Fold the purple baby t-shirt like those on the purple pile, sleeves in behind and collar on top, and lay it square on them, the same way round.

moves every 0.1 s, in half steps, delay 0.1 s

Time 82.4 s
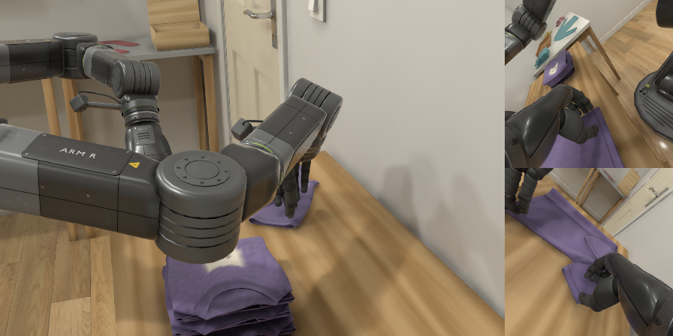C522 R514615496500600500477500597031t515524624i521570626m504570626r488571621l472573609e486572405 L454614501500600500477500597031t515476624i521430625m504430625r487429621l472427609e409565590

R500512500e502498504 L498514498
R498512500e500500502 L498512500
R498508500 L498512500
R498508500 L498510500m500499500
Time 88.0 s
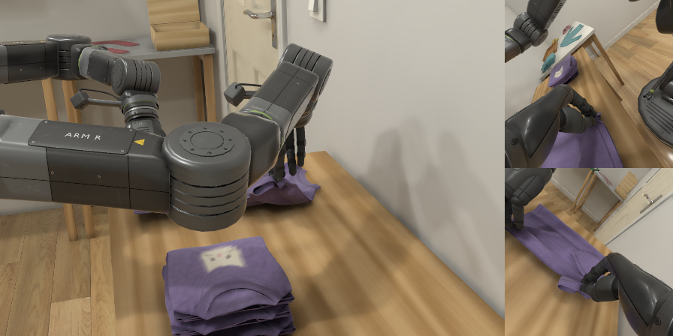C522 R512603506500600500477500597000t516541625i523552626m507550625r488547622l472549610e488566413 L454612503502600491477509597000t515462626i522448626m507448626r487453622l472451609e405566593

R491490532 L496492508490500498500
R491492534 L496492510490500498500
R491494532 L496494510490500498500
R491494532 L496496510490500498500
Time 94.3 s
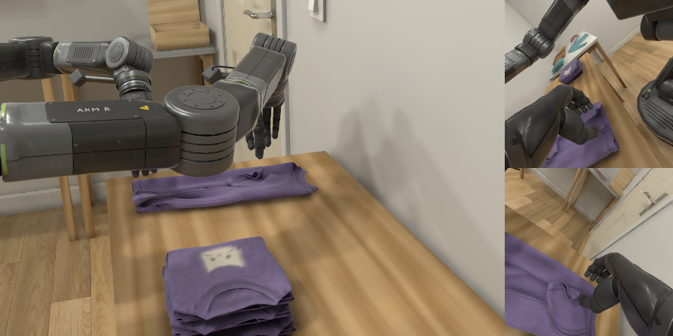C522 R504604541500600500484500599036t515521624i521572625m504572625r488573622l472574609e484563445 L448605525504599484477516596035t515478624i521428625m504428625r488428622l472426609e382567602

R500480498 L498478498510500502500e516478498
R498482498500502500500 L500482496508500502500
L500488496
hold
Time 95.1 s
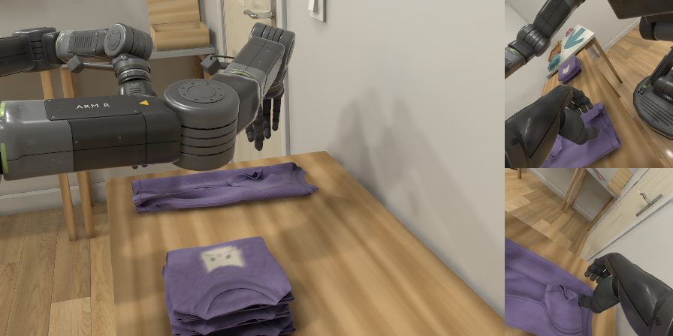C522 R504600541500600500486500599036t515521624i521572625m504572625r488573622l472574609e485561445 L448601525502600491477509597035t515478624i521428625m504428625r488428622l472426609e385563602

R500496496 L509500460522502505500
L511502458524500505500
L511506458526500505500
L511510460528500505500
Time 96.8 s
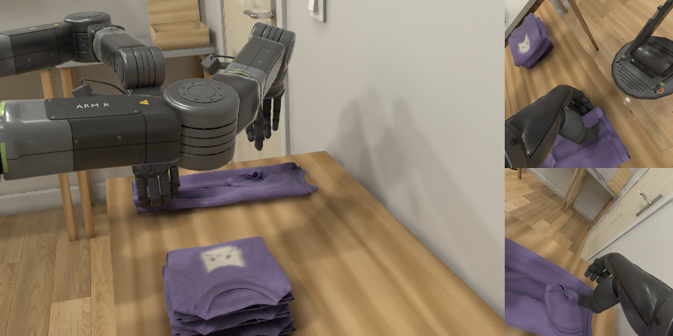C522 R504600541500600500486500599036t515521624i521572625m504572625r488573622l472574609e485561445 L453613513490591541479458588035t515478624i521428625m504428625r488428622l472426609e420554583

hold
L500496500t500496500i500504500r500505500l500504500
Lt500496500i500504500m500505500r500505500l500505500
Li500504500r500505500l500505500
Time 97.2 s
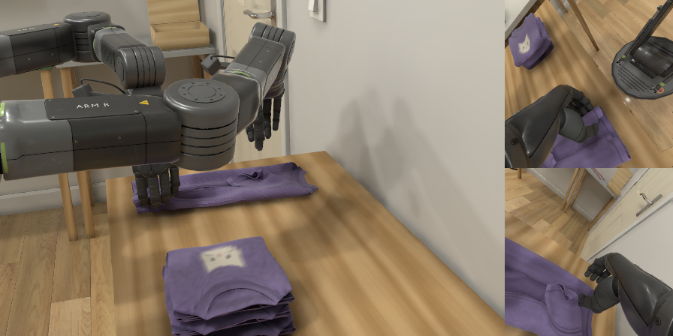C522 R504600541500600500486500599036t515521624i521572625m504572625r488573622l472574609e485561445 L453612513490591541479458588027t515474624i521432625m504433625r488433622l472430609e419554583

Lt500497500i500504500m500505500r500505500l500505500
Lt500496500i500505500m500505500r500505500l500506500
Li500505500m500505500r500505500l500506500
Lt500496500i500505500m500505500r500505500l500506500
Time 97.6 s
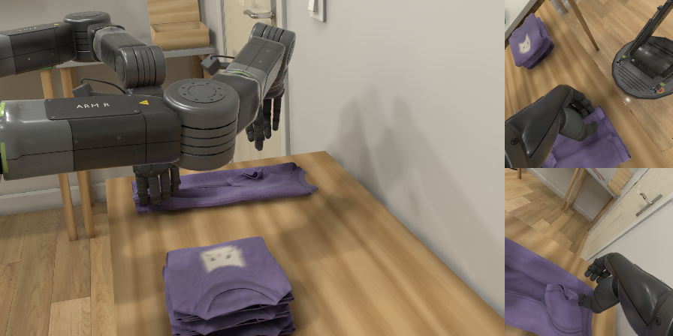C522 R504600541500600500486500599036t515521624i521572625m504572625r488573622l472574609e485561445 L453612513490591541479458588017t515470624i521438625m504439625r488439622l472437610e419554583

Lt500496500i500505500m500505500r500506500l500506500
Lt500496500i500505500m500505500r500505500l500506500
Lt499496500i500505500m500505500r500506500l500506500
Lt499496500i500505500m500505500r500506500l501506500
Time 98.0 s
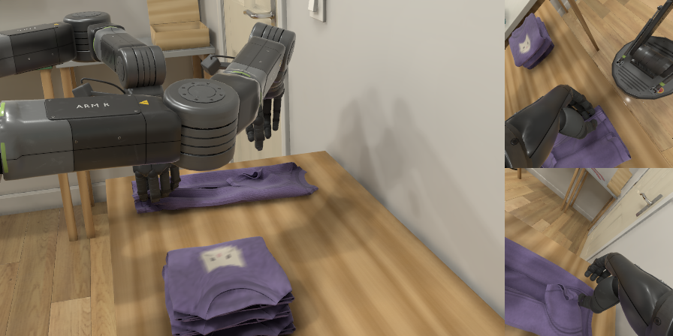C522 R504600541500600500486500599036t515521624i521572625m504572625r488573622l472574609e485561445 L453612513490591541479458588006t516465624i521444625m504445625r488446622l472444610e419554583

Lt500496500i500505500m500505500r500506500l501506500
Lt500495500i500505500m500505500r500505500
Lt500495500i500506499m500505500
L498498500t500494500
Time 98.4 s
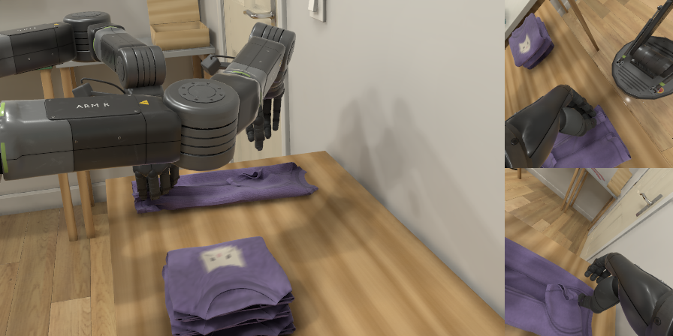C522 R504600541500600500486500599036t515521624i521572625m504572625r488573622l472574609e485561445 L453612513490591541479458588000t515463625i521448626m504450626r488452622l473451610e419554583

Li500503499m501502499
Lt501491497i499506498m501504498
L498498500t501487495i499509497m501504498
Lt501485494i499510496m500505497
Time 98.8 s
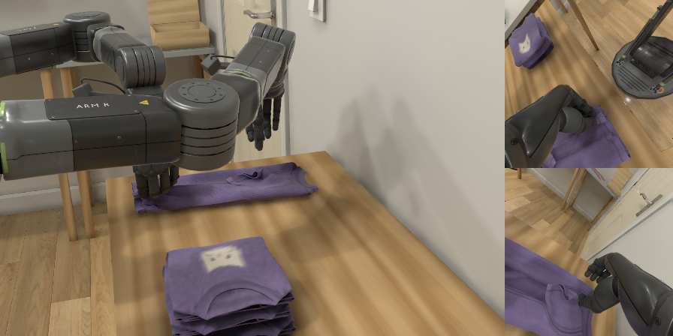C522 R504600541500600500486500599036t515521624i521572625m504572625r488573622l472574609e485561445 L453612513490591541479458588000t515462626i522449626m504451626r488453622l473451610e419554583

Lt501484495m500505498
L498496500
hold
hold
L498498500
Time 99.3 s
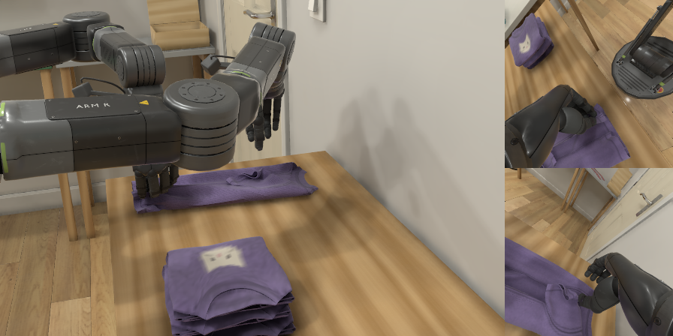C522 R504600541500600500486500599036t515521624i521572625m504572625r488573622l472574609e485561445 L453612513490591541479458588000t515461625i523449626m503452626r488453622l473451610e419554583

hold
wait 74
L498494500496500498500t502483493i497512495m501505497
L500488500492500498500t504471486i496518492m501508495
L500484502490500498500t506459476i496526487m502512493
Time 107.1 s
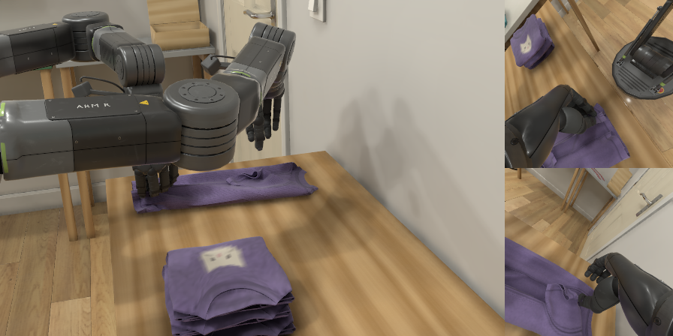C522 R504600541500600500486500599036t515521624i521572625m504572625r488573622l472574609e485561445 L453612514491591539479459589000t514460625i522448626m503453626r488453622l473451610e418554584

L500482502488500498500t507459476i496526487
L498482502486500498500
L498480500484500496500
L500480500484500496500
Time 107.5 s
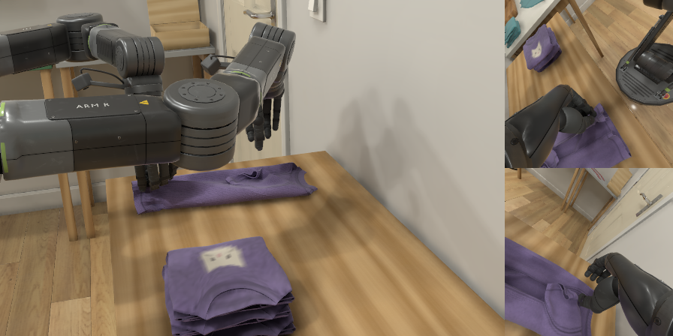C522 R504600541500600500486500599036t515521624i521572625m504572625r488573622l472574609e485561445 L453609514493595531479468592000t513456623i522449626m503452626r488453622l473451610e415555587

L500480500482500495500t508464478m502514492
L500480500480500497500
L500480500480500497500t508466479
L502480498482500495500
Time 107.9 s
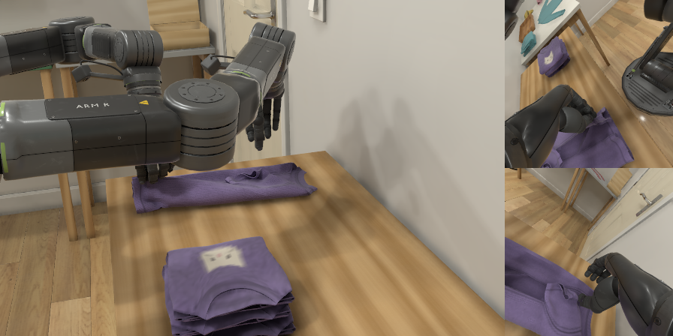C522 R504600541500600500486500599036t515521624i521572625m504572625r488573622l472574609e485561445 L454605514495598519478481596000t513453622i522451625m504449628r488453622l473451610e409557591

L502482496482500495500
L502482496484500496500
L502484498484500496500
L502486496486500498500
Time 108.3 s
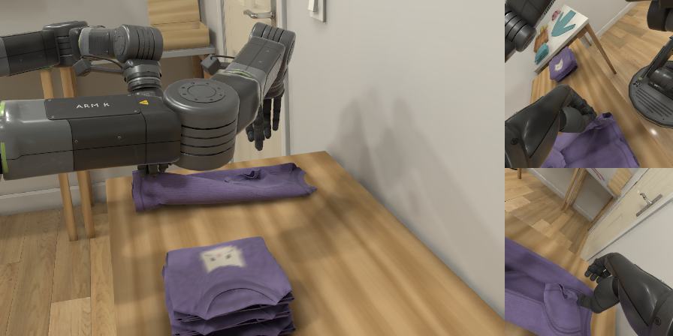C522 R504600541500600500486500599036t515521624i521572625m504572625r488573622l472574609e485561445 L454602513499600507478493597000t513452622i522450625m504449628r488453622l473451610e405559593

L502488496488500498500
hold
Le496494504
L498498498
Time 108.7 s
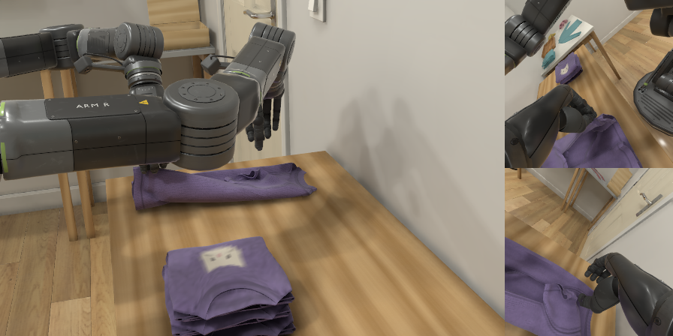C522 R504600541500600500486500599036t515521624i521572625m504572625r488573622l472574609e485561445 L455600512500600500478500597000t513452622i522451625m504449628r488453622l473451610e403561595

hold
hold
hold
hold
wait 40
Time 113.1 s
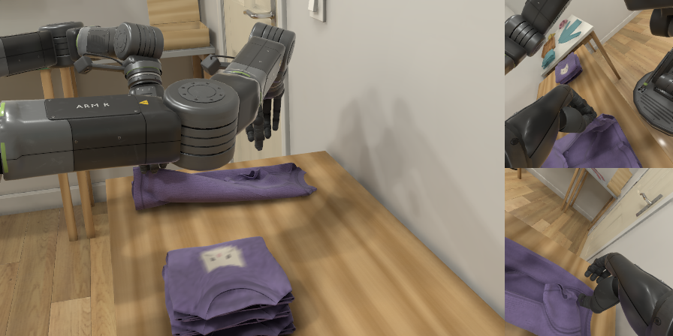C522 R504600541500600500486500599036t515521624i521572625m504572625r488573622l472574609e485561445 L455600513500600500478500597000t513452622i522451625m504449628r488453622l473451610e403560595

hold
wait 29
L500498492
L500498488
L502500484
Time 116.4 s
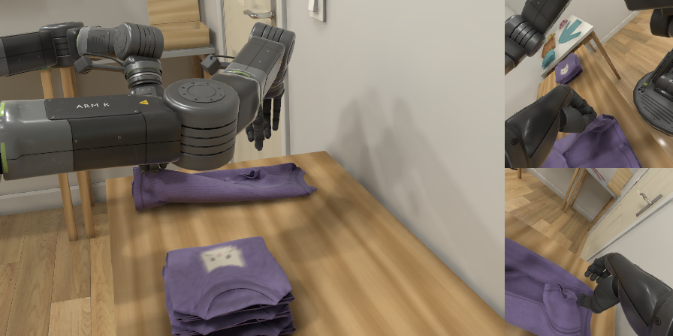C522 R504600541500600500486500599036t515521624i521572625m504572625r488573622l472574609e485561445 L455600512500600500478500597000t513452622i522451625m504449628r488453622l473451610e403560595

L505500482
L505500480
L505502480
L503504480
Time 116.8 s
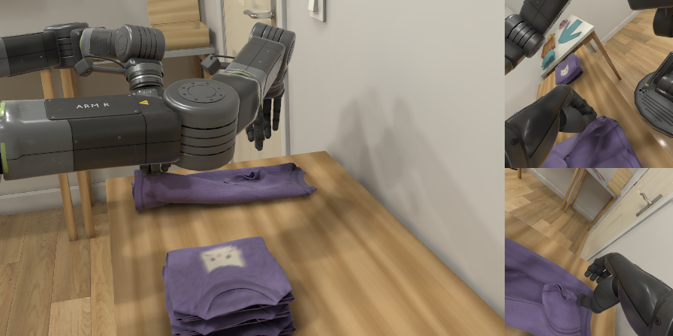C522 R504600541500600500486500599036t515521624i521572625m504572625r488573622l472574609e485561445 L456600509500600500478500597000t513452622i522451625m504449628r488453622l473451610e406560593

L503504480
L505504480502500500500
L505506478504500500500
L505508480504500500500
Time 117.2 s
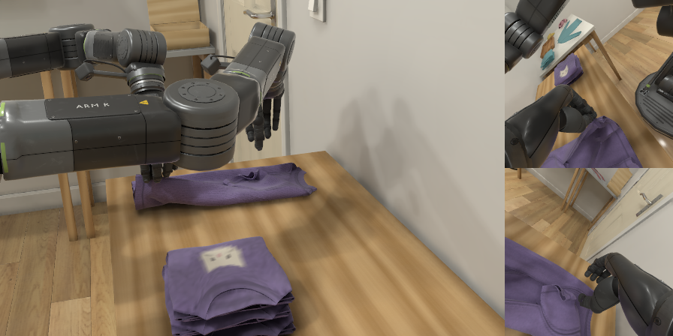C522 R504600541500600500486500599036t515521624i521572625m504572625r488573622l472574609e485561445 L457602505500600501478499597000t513452622i522451625m504449628r488453622l473451610e409560591

L505508480506498500500
L505510482506498502500
L503510482506500500500
L502510484504500500500
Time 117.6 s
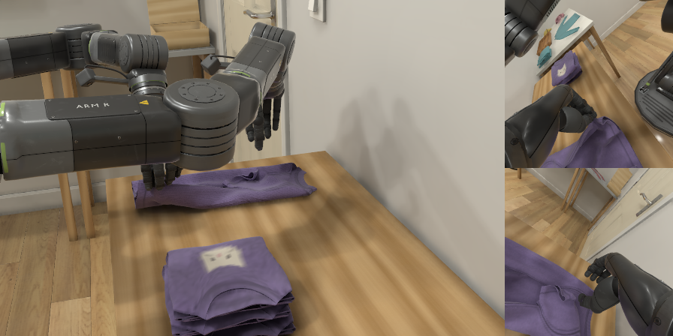C522 R504600541500600500486500599036t515521624i521572625m504572625r488573622l472574609e485561445 L458604502499600505477495597000t513452622i522451625m504449628r488453622l473451610e413560588

L500510486504500500500
L502510488504500502500
L500508490
L500504492502500500500
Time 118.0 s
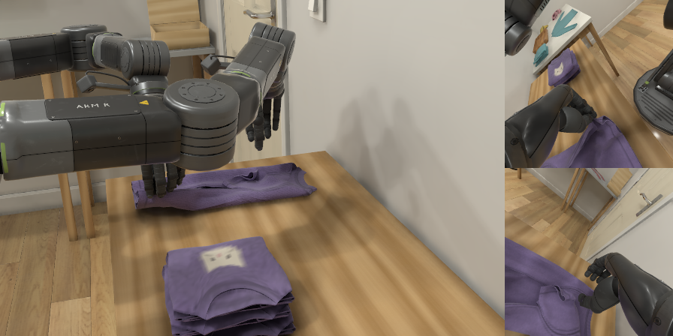C522 R504600541500600500486500599036t515521624i521572625m504572625r488573622l472574609e485561445 L459606499498600508477492597000t513452622i522451625m504449628r488453622l473451610e416560586

hold
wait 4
L500498500
hold
hold
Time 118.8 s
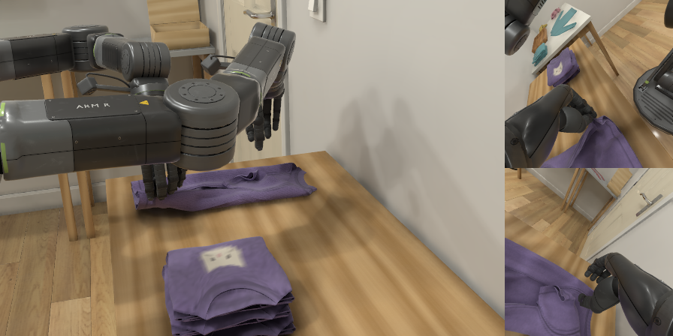C522 R504600541500600500486500599036t515521624i521572625m504572625r488573622l472574609e485561445 L459607499498600508477492597000t513452622i522451625m504449628r488453622l473451610e417560585

L498498500
hold
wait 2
L498504498498500500500
L496508500494500498500
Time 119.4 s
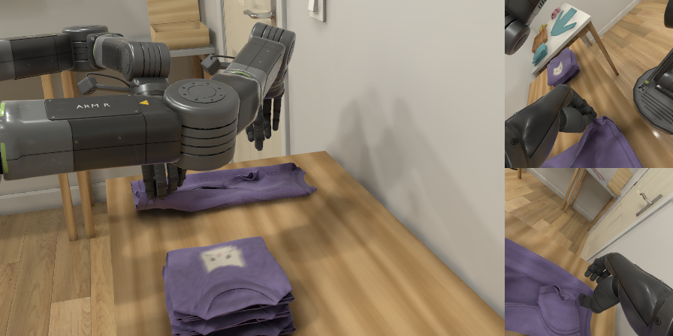C522 R504600541500600500486500599036t515521624i521572625m504572625r488573622l472574609e485561445 L459607499498600508477492597000t513452622i522451625m504449628r488453622l473451610e417560585

L496512502490500498500
L496508504488500498500
L494506504486500498500
L494500508486500496500i496524487
